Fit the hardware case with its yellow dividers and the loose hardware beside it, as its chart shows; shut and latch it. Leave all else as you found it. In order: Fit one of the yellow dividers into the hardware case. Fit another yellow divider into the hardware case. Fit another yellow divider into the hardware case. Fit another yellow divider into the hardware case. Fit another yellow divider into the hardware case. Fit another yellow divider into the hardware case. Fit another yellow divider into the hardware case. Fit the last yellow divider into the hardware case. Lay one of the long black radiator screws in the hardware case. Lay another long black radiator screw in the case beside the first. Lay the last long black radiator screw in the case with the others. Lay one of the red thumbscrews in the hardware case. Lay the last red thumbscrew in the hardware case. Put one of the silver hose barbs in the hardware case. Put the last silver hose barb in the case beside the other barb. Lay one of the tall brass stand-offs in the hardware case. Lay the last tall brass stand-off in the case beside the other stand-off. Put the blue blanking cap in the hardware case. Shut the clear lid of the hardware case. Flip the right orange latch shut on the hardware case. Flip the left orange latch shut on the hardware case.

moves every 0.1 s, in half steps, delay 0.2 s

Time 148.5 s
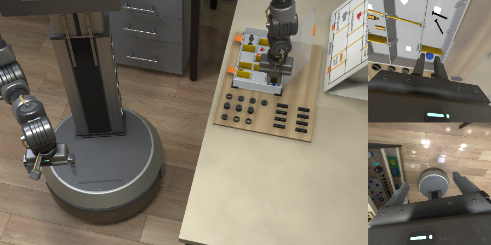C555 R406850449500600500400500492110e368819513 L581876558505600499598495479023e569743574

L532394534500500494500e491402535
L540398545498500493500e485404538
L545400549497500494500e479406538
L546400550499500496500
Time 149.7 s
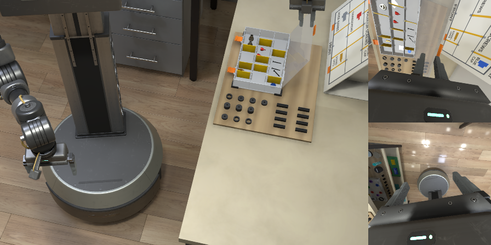C555 R406850449500600500400500492110e368818513 L606824580515599496597485479023e560703588

hold
hold
L499498501
L500500500
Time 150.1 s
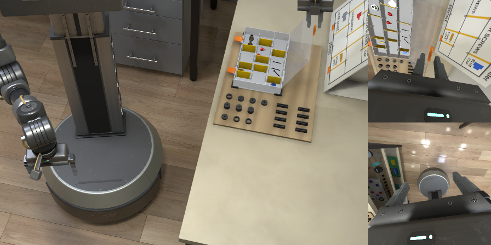C555 R406850449500600500400500492110e368818513 L610826580515599497597485479023e561706587

L501506499
L500512500
L500518500
L503526500
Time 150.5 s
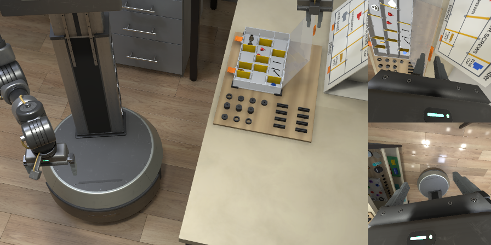C555 R406850449500600500400500492110e368818513 L610827580515599497597485479023e562706587

L504526499
L504522499
L496512501
L483500506500500497500
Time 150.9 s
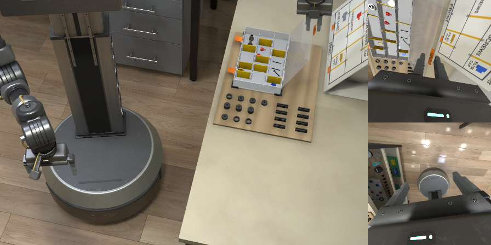C555 R406850449500600500400500492110e368818513 L611831580515599497597485479023e563710587

L463490509499500496497
L444486512497500492500
L427488515498500490500
L417494520497500489500
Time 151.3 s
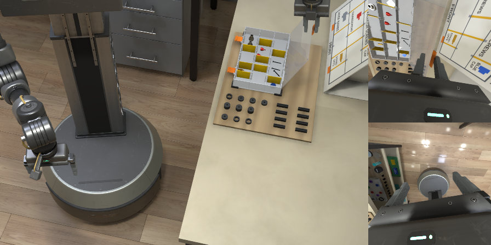C555 R406850449500600500400500492110e368818513 L606832581517598496596483479023e562707589

L411502520497502489500
L411512520496500487500
L414520520497500486500
L418528518497500486500
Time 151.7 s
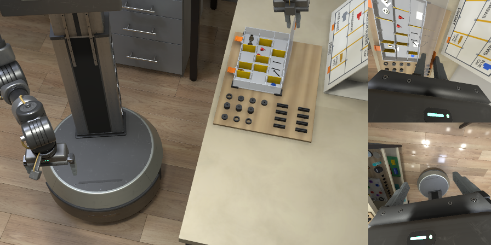C555 R406850449500600500400500492110e368818513 L590831585525597494594474479020e559702593

L425536517496500487510
L432544515496500487500
L439554514497500489528e528588488
L448560511498500490500e536610457
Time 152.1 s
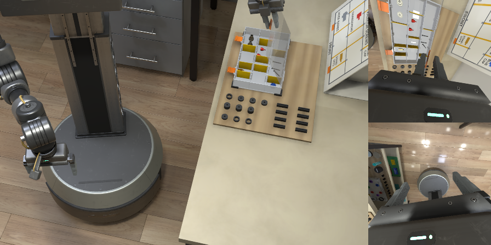C555 R406850449500600500400500492110e368818513 L574837588535593492591464480027e561710596

L459562508498500493520e537622433
L469564506e527620426
L476566505500500497516
L483566503
